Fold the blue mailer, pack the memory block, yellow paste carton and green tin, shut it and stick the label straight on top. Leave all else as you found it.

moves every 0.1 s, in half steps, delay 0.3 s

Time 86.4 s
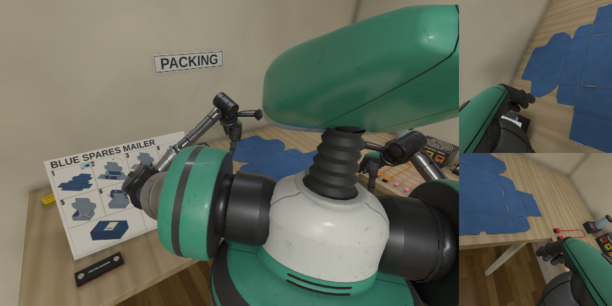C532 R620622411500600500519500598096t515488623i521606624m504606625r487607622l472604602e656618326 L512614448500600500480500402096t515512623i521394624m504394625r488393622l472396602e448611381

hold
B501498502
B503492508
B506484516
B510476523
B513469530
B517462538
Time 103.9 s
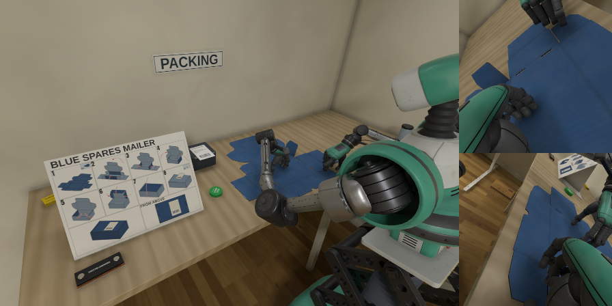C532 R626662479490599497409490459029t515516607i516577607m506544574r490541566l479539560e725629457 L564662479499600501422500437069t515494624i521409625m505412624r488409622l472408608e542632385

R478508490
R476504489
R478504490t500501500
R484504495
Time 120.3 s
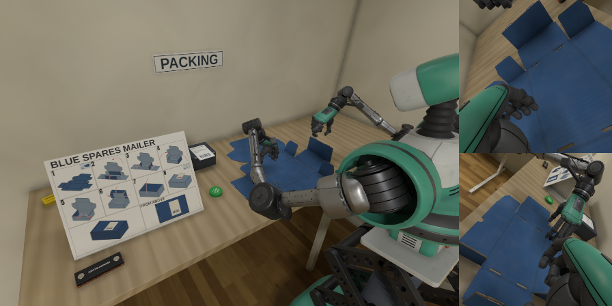C532 R611628500497600499414497450031t515514609i516577608m506543574r490540566l478539559e696621480 L549650478499600501422500437072t515497625i521410626m505410625r488409622l472408608e537626386

hold
hold
R501500497 L499504498
hold
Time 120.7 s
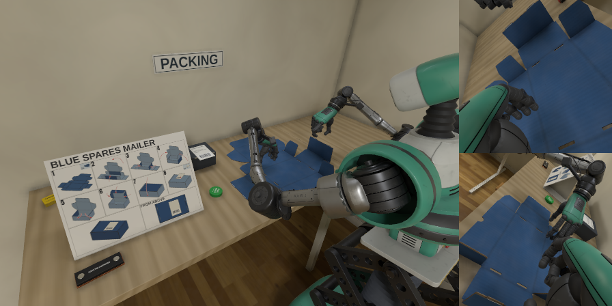C532 R612628500497600499414497450029t516517607i516577608m506543574r490540566l478539559e696621480 L549650478499600501422500437072t515497625i521410626m505410625r488409622l472408608e537625386

R501500497
L502500499
hold
hold
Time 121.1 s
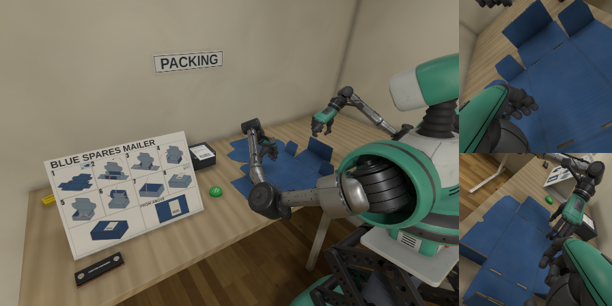C532 R612628500497600499414497450029t516517607i516577608m506543574r490540566l478539559e696621480 L549651478499600501422500437072t515497625i521410626m505410625r488409622l472408608e537626386

Rt500499502i500502503m500500502
Rt501494510i500509512m499502516r500499506l501500502
Rt501484516i502519517m498519539r499505532l502498517
Rt499476514i503524512m498543547r497534553l498515542
Rt500478507i505515505m499553534r498564547l493548545
Rt499486501m500542514r499561524l491566525
Rt499494499i502503500m500526502r499533504l493551503
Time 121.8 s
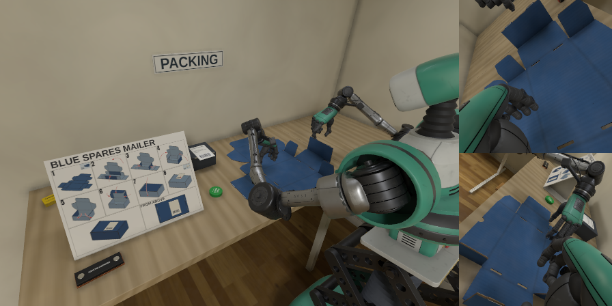C532 R612628500497600499414497450041t517510617i516588620m505545591r490538575l480537564e696621480 L549651478499600501422500437072t515497625i521410626m505410625r488409622l472408608e537626386

Rm500513500r500513498l499524493
Rr500505499l501507496
hold
Rr500502500l500504498 Lt500501500i499498500m499504499r500501500
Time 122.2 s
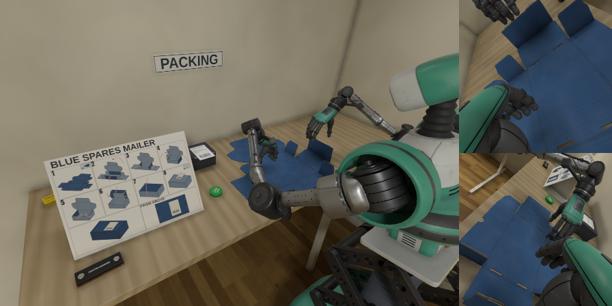C532 R612628500497600499414497450096t516488623i521604625m504600626r488602622l471597606e696621480 L549651478499600501422500437072t515497625i521410626m505410625r488409622l472408608e537626386

Lt500506500i498493500m500519492r500514498l501505501
Lt500511500i496488499m501540473r501540482l504531500
L500500500t500513499i495488498m502541458r502549458l507552481
Lt500510498i496492498m501526459r502534451l506547457
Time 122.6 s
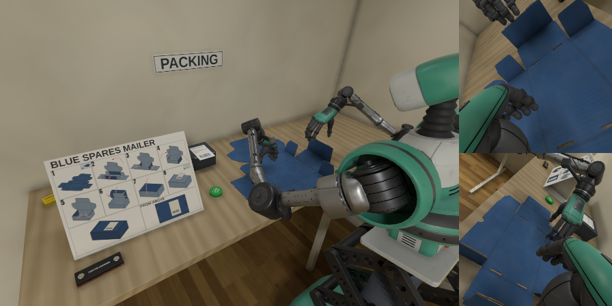C532 R612628500497600499414497450096t515488623i521606624m504606626r488607621l473601604e696621480 L549651478499600501422500437072t515497625i521409626m504410625r488409622l472408608e537626386

Lm500509476r501513466l502522455
Lt500502499m501502493l500503470
Lm500500496l500498489
R497500497t500502501i500494502m500498500r500498500l500498501 L494502500t500493502i500502501r500500495l501499496
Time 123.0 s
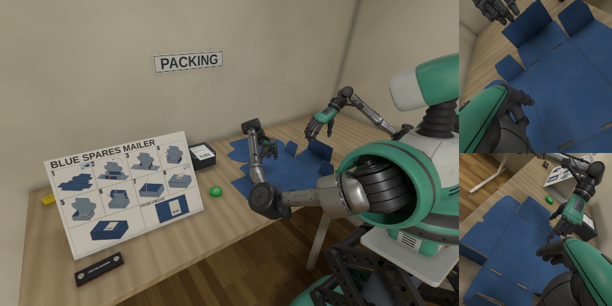C532 R612628500497600499414497450096t515487623i521606624m504606626r488607622l472605602e696621480 L549651478499600501422500437070t515510624i516396624m505455585r489459584l479459591e537626386

R467512487t500508501i500488501m500492499r500492500l500494503 L457516503508496500500t500488502i500507502m500500497
R430526478501502497500t500512502i500486501m500488500r500488500l500492504 L410532507517492501500t500485501i500511502
R417542475t500514501m500488500r500488500 L383542509521490500500t500488497i500512501
R421552476501502497500t500503501i500503500m500500501r500494500l500496502 L385540508521490502500t500491493i500512496
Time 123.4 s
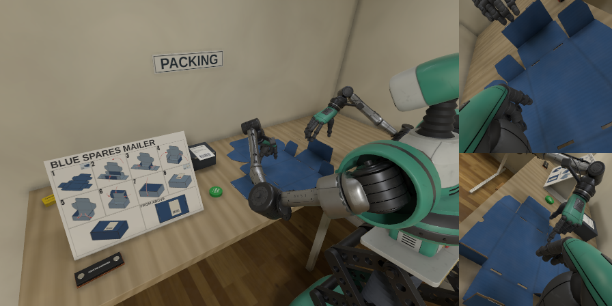C532 R611628500497600499414497450096t515488623i521605624m504606626r488607622l472604602e696621480 L549651478499600501422500437071t515511623i515395624m506456575r490460569l479461561e537626386

R433566479501502497500t500505501i500501500m500501500r500497500l500496502 L428526503515494502500t500490486i500510491
R442576480t500495499i500498500m500497500r500498500 L475508501t501490485i500511484
R446584481502502499500t500501498i500497499m500496499 L498500501t500495491i501509486
R450582482503502497500t500499499i500498500m500495500 Lt500496494i500503492
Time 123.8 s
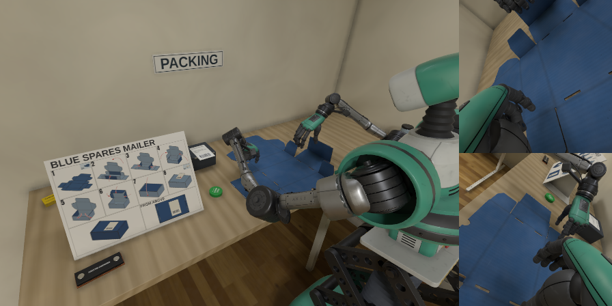C532 R596637495499600499413499451078t515500625i521592626m504594626r488593622l472596606e685624480 L527659480499599514426509433046t515494622i515410625m506456574r490460566l479461560e535626383

R467556489t500503500 Lt500499499i500500501
Rt499500500i500498500m500499500 Lt500491498i500507500m500500498r500499498l500500498
R500502500501500502500t500505500i500496500m500499500 Lt500499500i500502499m501500500r501500500l500500499
Rt500502500i501500500 Lt500492499i501509496m500500498r500500498l500500498
